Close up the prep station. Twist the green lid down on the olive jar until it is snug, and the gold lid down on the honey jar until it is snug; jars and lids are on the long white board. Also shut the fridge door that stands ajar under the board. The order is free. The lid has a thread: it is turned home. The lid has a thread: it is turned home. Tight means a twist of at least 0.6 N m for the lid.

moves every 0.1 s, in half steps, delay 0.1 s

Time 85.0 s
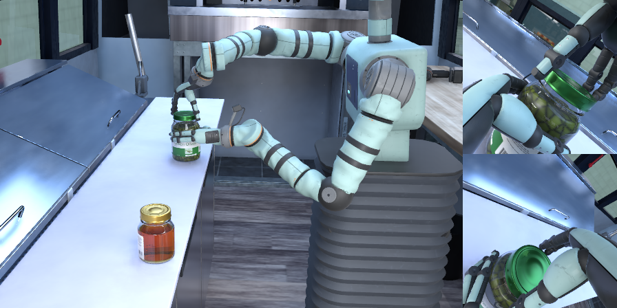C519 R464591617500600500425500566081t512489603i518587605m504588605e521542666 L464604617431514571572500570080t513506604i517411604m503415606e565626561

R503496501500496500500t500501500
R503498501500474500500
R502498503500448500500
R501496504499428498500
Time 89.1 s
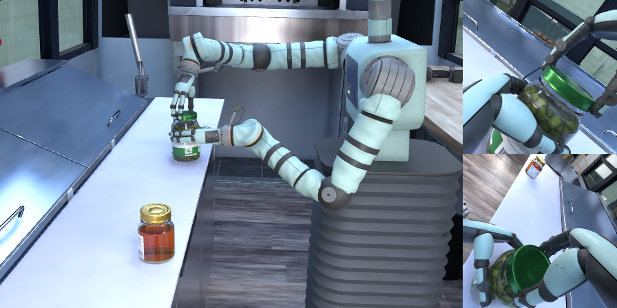C519 R463590617500600500455500411064t512502605i518579607m504578605e520559691 L464604617431514571572500570080t513505605i517410604m502415606e565626560

R504498502499574498500
R503498501500576500500t504533497
R504498502498576501500
R507498503498574501500
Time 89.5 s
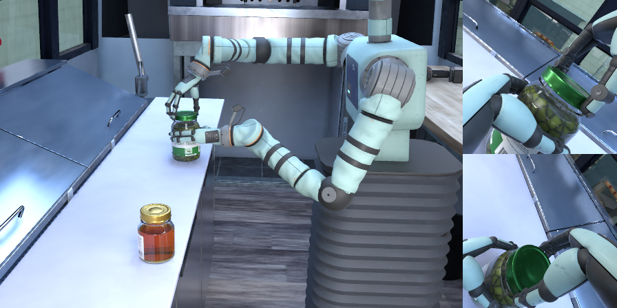C519 R464590617500600500414500449064t512502605i518579607m504578605e520554694 L464604617431514571572500570080t512505605i517410604m503415606e565626560

R508496502497568499500
R508496502497562499500
R508498502500556500500
R507498503500550500500t508531497i497482501
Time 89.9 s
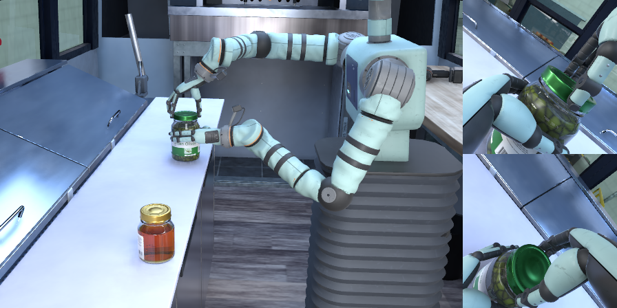C519 R464590618499600499400499496063t509504605i520580607m504578605e519548689 L464604617431514571572500569080t511505604i518410604m503415606e565626560

R507496503500536500500
Rt513530497i496480501
R506496501499506498500
R506496501499504498500t515530497i495480501
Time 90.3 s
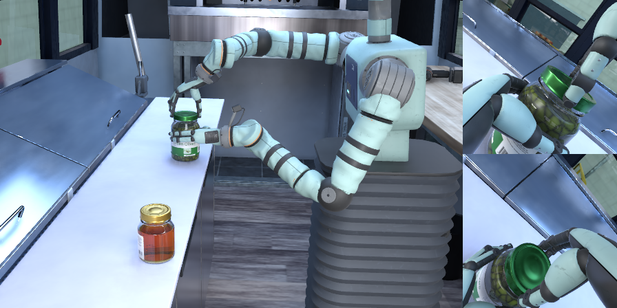C519 R465590618498600500401498516062t507504605i520580607m504578605e519546684 L464604617432514572573500569080t511505604i518410604m503415606e565626560

hold
R509496499t515531497 Lt505466501i499517504m500518500
R510498498
R512498496499508498500
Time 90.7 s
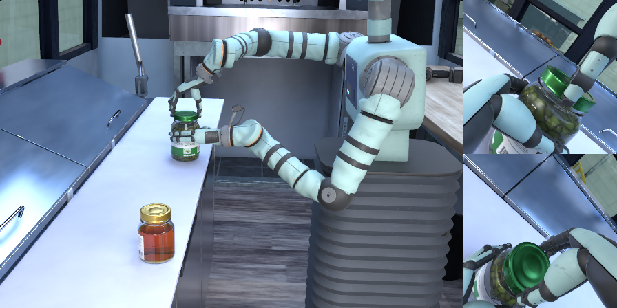C519 R465590618498600500401498516062t510504606i518581607m504577605e519546684 L464604617432514572573500569080t511505604i517410604m503415607e565626559

R513498498499518498500e500488483
R512498496499524498500t514529496i496478501
R511498495498526497500
R509498496498520497500
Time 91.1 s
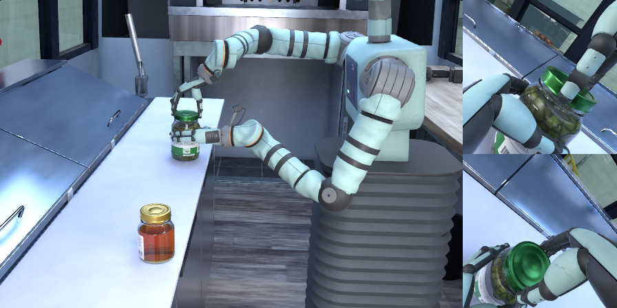C519 R466590618498600500404498527062t511506606i518582606m504578605e519543682 L464604617432514572573500568079t511505604i517412604m504416607e565626559

Lt506465501i499515503
hold
hold
R508500494
R505500494t507514500i498488502m500492500
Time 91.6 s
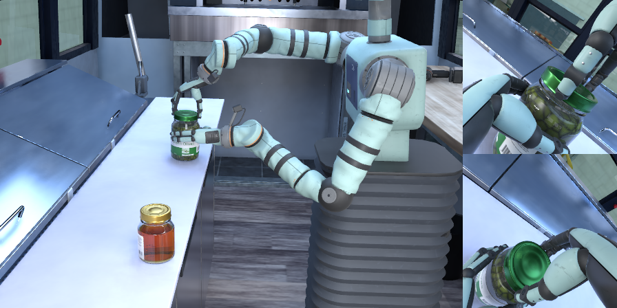C519 R466590618497600500405498532062t512506606i518583606m503579605e520543680 L464604617432514572573500568078t512505605i517414605m504416607e565626559

R499500496t500499500i500499500m500499500
R496500498i500501500m500501500
R494500499t501499500i500501500m500501500
R496498498
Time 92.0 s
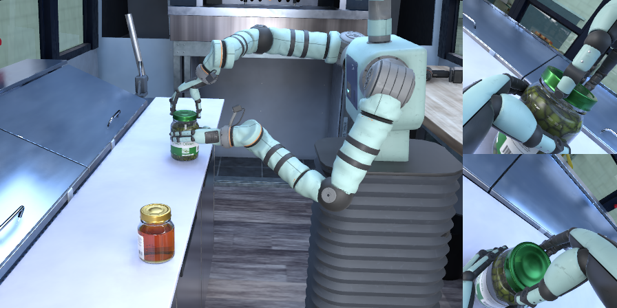C519 R465590618498600500406498533066t511504606i518584606m503581605e520543679 L464604618432514572573500569077t514504605i517413605m503416607e565626560

Rt501500500i499500500m500501500
Rt502493499i500502499m500508500 Lt501467500i501514503m500518499
Rt502489498i500503499m500509500
Rt502488498i500504499m500506500
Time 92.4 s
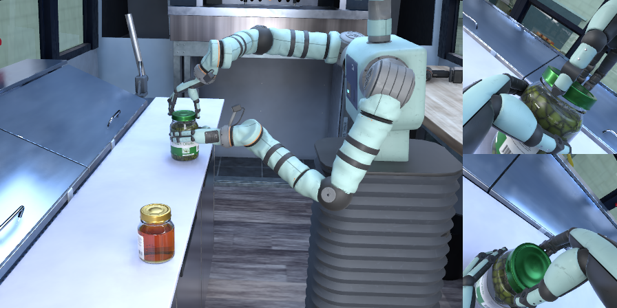C519 R464590618499600499406499534071t511502605i518586605m503583605e520543678 L464604618431514571572500570077t515504605i516412604m502415607e565626560

Rt501493499m500501500
hold
Lt501467500
Ri500499500
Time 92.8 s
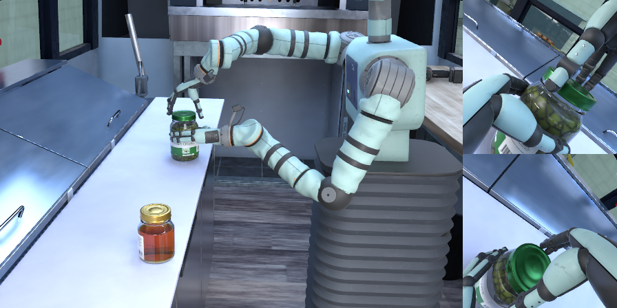C519 R464590618499600499406499534081t513490604i518589604m503589605e520543678 L464604618431514571572500570077t513503605i517412604m502415607e565626561

hold
R501498502500490500500
R501496502500470500500
R503496501500450500500
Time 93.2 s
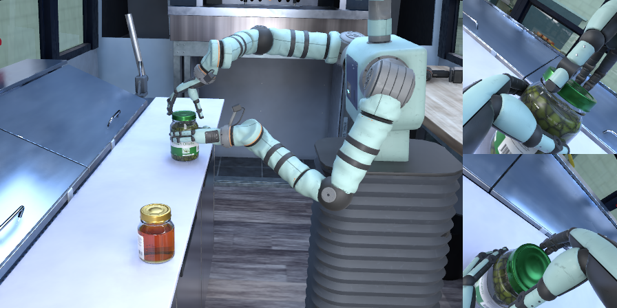C519 R464590618499600499405499531081t513491604i518588604m503589605e519544679 L464604617431514571572500570077t513503605i517412604m502415607e565626561

R503498501500436500500
R502496499500432500500
R502496499501430502500
R502496499501434502500 Lt501468500i501514503m501519499
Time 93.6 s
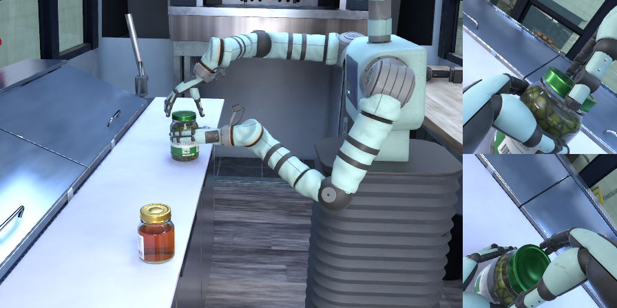C519 R464590618500600499401499486081t513491604i518588604m503589605e519549689 L464604618431514571572500570077t512503605i517412604m502415607e565626561

R502496499500442500500
R502498499500460500500
R501498502500482500500
hold
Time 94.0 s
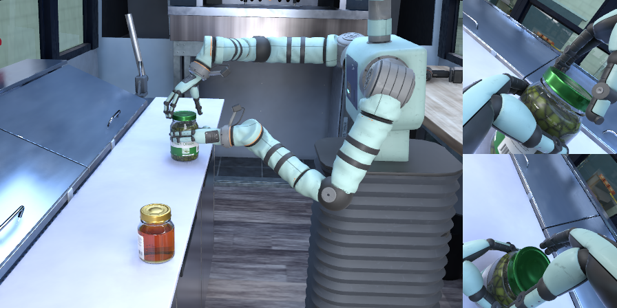C519 R463590617499600500415499447081t513491604i518588604m503589605e520553694 L464604618431514571572500570077t512503605i517412604m503415607e565626561

hold
hold
R501498502i500496501
R497500502t500507502i500491502m500497500
Rt500502500i500494501m500498500
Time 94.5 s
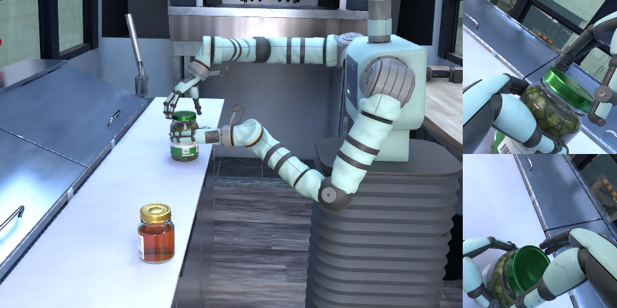C519 R463590618499600500416499445081t513491604i518586605m503589605e520554695 L464604617431514571572500570077t511503605i517412604m503415607e565626561

Rt499505500i500494500m500495500
Rt499504500i500496500m500495500
Rt500505500i500496500m500495500
Rt500505500i501500500m500495500
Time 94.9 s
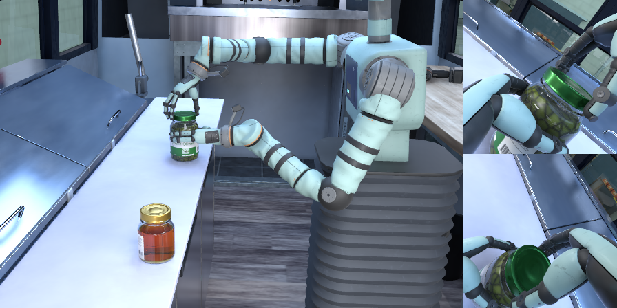C519 R463590618499600500416499445072t512497604i518579605m503583605e520554694 L464604617431514571572500570077t511503605i517412604m503415607e565626561

Rt501500500i500501500m500495500
Rt500499500m500495500
Rm500495500 Lt503468500m500520499
Ri500499500m500499500
Rt500515501i500491501m500496500
Rt501529499i499482500m500492499
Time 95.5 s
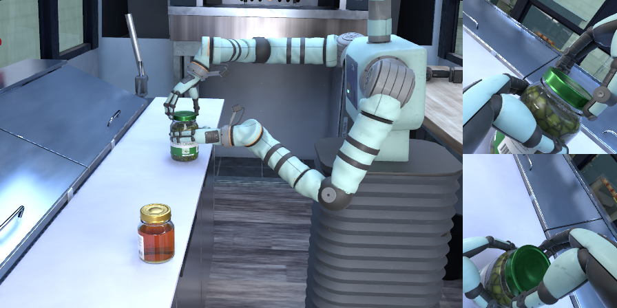C519 R463590618499600500416499445069t513497604i518580605m503577605e520554694 L464604617431514571572500570077t511503605i517412604m502415607e565626561

R504496502500502500500t502537496i499477499m500488499
R507496503500510500500i499477499m500488499
R509496503500518500500t503536495i499476498m500486498
R511496505500526500500
